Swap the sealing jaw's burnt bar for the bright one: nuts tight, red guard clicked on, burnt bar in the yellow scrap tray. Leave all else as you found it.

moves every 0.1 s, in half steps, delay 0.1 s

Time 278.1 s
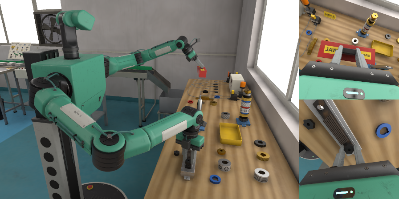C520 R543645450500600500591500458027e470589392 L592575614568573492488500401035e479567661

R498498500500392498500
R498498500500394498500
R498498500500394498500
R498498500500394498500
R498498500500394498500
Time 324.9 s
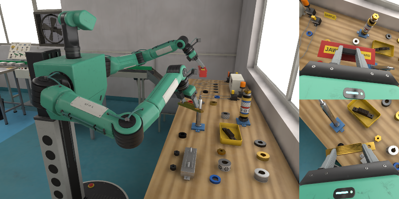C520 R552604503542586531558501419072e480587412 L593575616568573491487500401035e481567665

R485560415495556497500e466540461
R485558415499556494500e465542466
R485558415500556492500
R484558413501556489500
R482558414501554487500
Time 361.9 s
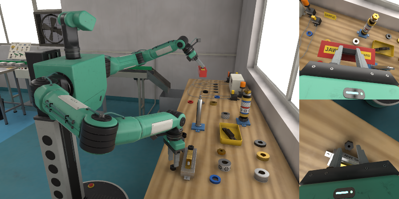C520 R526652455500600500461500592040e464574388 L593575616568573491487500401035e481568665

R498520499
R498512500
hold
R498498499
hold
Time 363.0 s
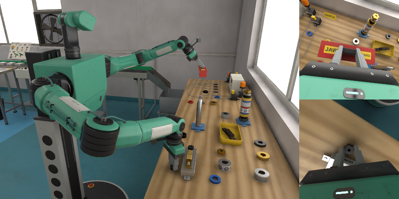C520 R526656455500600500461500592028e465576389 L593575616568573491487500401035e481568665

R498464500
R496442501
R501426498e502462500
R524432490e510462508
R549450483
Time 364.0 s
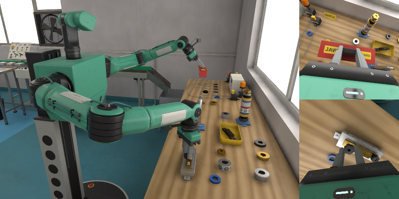C520 R542639450500600500461500592028e470568393 L594575616568573491487500401035e481568665

hold
hold
hold
R498502499
R498504499
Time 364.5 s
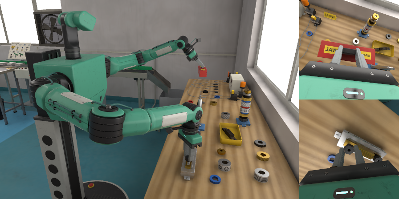C520 R542641450500600500461500592028e469569393 L593575616568573491487500401035e481568665

R498506500
R500506500
R500506500
R498506499
hold
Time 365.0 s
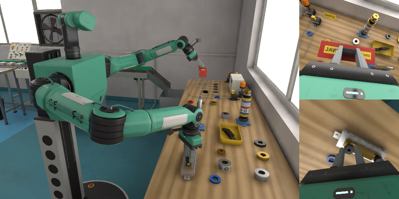C520 R543643450500600500461500592028e470570394 L593575616568573491487500401035e481568665

hold
hold
R498506499
R498514499500506500500
R498510499500544500500
R498502499500586500500
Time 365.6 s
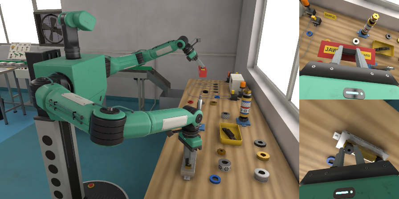C520 R543645450500600500467500594028e470571394 L593575616568573491487500401035e481568665

R498502499500604500500
R498502499502608500500
R498502499502608500500e503498503
R498500499502608500500
R498500500502608500500
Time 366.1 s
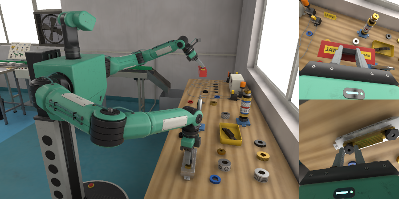C520 R543645450500600499560501580028e470571394 L593575616568573491487500401035e481567665

R498500500502608500500
R498500500502606500500
R498500500502606500500
R498500500501608498500
R498500500501608498500
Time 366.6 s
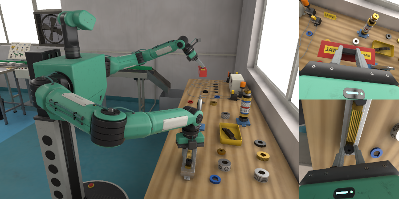C520 R543645450499600499600501491028e470572394 L593575616568573491487500401035e481567665

R498500500501608498500e503500503
R498500500501608498500
R498500500501606498500
R498500500501606498500
R498498500500608498500
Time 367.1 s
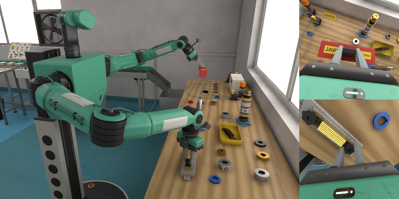C520 R543645450499600500544500410028e470572394 L593575616568573491487500401035e481567665

R498498500500606498500
R498498500500606498500e503502503
R498498500502606500500
R498498500502606500500
R498498500500606500500e506500507
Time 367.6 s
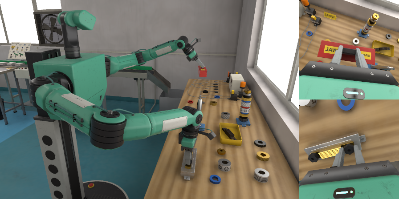C520 R543645450500600500446500416028e470573394 L593575616568573491487500401035e481567665

R498498500502608500500
R498498500501608498500
R498498500502606500500
R498498500502606500500
R498498500501606498500e505500505
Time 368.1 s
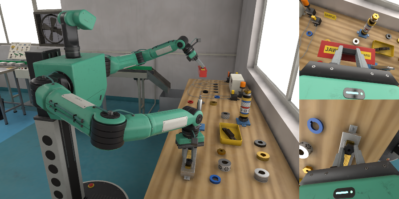C520 R543645450499600499400499502028e470574394 L593575616568573491487500401035e481567665

R498498500501600498500
R498496500501562498500
hold
hold
hold
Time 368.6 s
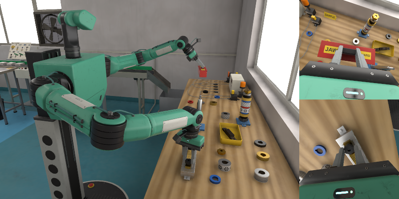C520 R543645450500600500418500557028e470574394 L593575616568573491487500401035e481567665

R498496500500478500510
R498496500500452498509
R498496499500426498500
R497498497500406500500
R497498497500398500500
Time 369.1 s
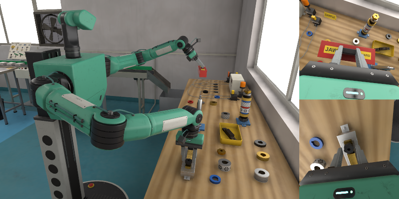C520 R543644451500600500401500517037e470573394 L593575616568573491487500401035e481567665

R498498499500396500500
R498498499500396500500
R498498499500396498500
R498498499500396498500e502490501
R498498499500396500500
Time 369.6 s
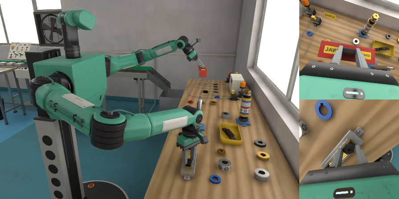C520 R543645450500600500432500426037e470572394 L593575616568573491487500401035e481567665

R498496499498396500500
R498496499500396500500
R498498499500396500500
R498500499500396500500
R498498499500396500500
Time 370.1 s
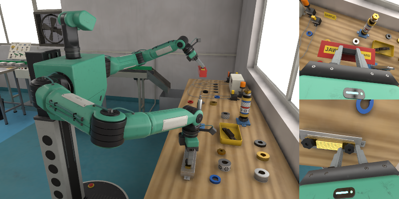C520 R543644450500600500525500403037e470572394 L593575616568573491487500401035e481568665

R498498499500396498500
R498498499500396498500
R498498499500396500500e503494503
R498498499500396500500
R498498499498396500500
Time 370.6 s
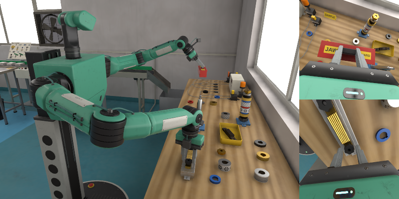C520 R543644450500600500595500469037e470571394 L593575616568573491487500401035e481567665

R496500499498396500500
R498498499500396500500
R498498499500396500500
R498498499500396500500
R498498499500396500500
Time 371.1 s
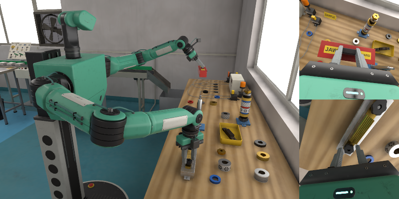C520 R543644450500600500578500563037e470571394 L593575616568573491487500401035e481567665

R498498499500396500500e503494503
R498498499498396500500
R498498499498396499500
R498498499500396500500
R498498499500404500463
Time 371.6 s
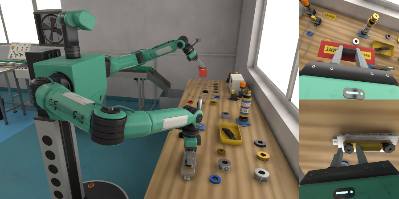C520 R543644450500600500489500599037e470571394 L593575616568573491487500401035e481567665

R498498499500442500500
R498498499500488500500
R496498499500542500500
R496498499500586500500
R496498499500604500500
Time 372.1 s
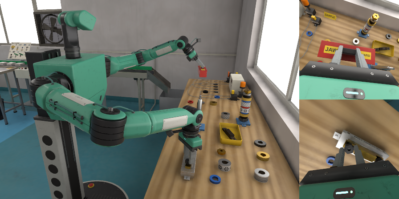C520 R543644450500600500476500597027e470571394 L593575616568573491487500401035e481567665

R496498501502608500500e503498503
R496498501502608500500
R496498501502608500500
R496498501502608500500
R496498501502608500500
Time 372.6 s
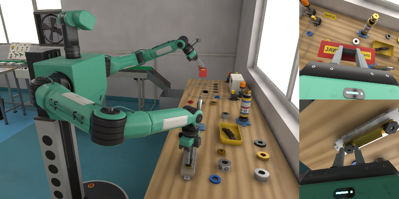C520 R543644450500600499571501570027e470571394 L593575616568573491487500401035e481567665

R498498500502608500500
R498498500502608500500
R498498500501608498500e503502503
R498498500501608498500
R498498500501608498500
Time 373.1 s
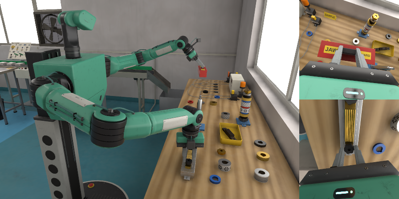C520 R543644450499600499597501474027e470572394 L593575616568573491487500401035e481567665

R498498500501608498500
R498498500501608498500e500500500
R498498500501608498500
R498498500500608498500
R498498500500608500500
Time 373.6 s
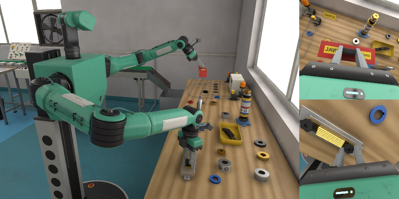C520 R543644450500600500527500404027e470572394 L593575616568573491487500401035e481568665

R498498500500608500500
R498498500500608500500
R498500500501608498500e503500503
R498500500501608498500
R498500499502606500500
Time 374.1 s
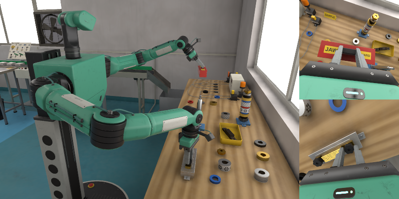C520 R543645450500600499431499427027e470572394 L593575616568573491487500401035e481567665

R498500499502606500500
R498500499502608500500
R498500499502608500500
R498500499501608498500e503504503
R498500499501602498500
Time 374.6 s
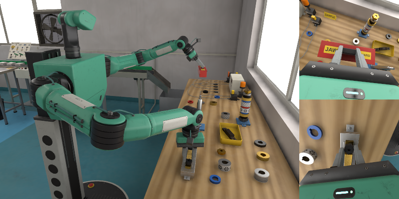C520 R543645450499600500402500521027e470574394 L593575616568573491487500401035e481567665

R498500499500562498500
R498500499500522500500
hold
hold
R498498499500476498510
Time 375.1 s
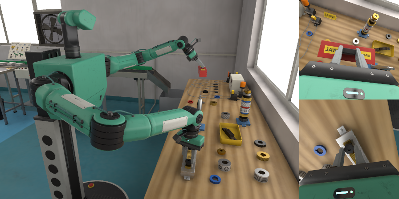C520 R543645450500600500418500557027e470574394 L593575616568573491487500401035e481567665

R498498499500450498500
R498498499500426500500
R498498499500406500500
R498498499500398500500
R498498499500396498500e502492501
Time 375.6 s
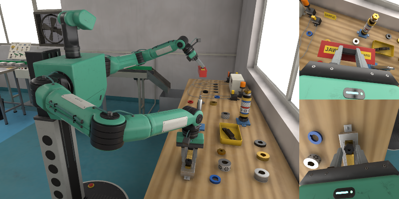C520 R543645450500600500400500496037e470574394 L593575616568573491487500401035e481567665

R498496499500396498500
R498496499498396500500
R498498499498396500500
R498498500500396500500
R498498499500396500500
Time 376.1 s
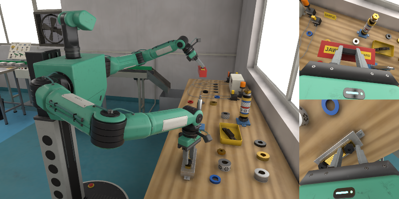C520 R543644450500600499449499414037e470573394 L593575616568573491487500401035e481567665

R498498499500396500500
R498498499500396500500
R498498499500396500500e503494503
R498498499500396500500
R498498499500396498500
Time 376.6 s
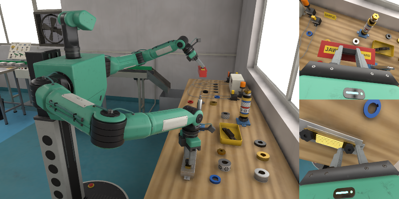C520 R543644450499600499544500410037e470572394 L593575616568573491487500401035e481567665

R496498499500396500500
R498498499500396500500
R498498500500396500500
R498498499500396500500
R498498499500396500500
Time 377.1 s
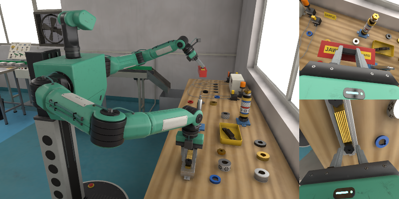C520 R543644450500600500599500489037e470572394 L593575616568573491487500401035e481567665

R498498499500398500500e503496503
R498498499500396500500
R498498499500396500500
R498500499498396500500
R498498499498396499500
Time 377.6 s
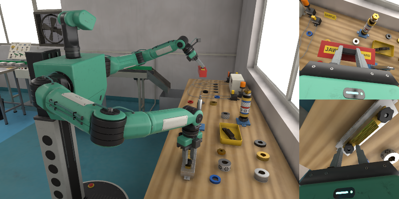C520 R543644450500600500563500577037e470571394 L593575616568573491487500401035e481567665

R498498499500396500500
R498498499500396500500
R496498499500396500500e505494505
R496498499500404500463
R498498499500442500500
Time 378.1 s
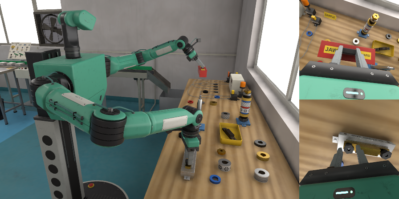C520 R543644450500600500470500595037e470570394 L593575616568573491487500401035e481568665

R500498498500488500500
R498498500500542500500
R498498500500586500500
R498498500500604500500
R498498500500608498500
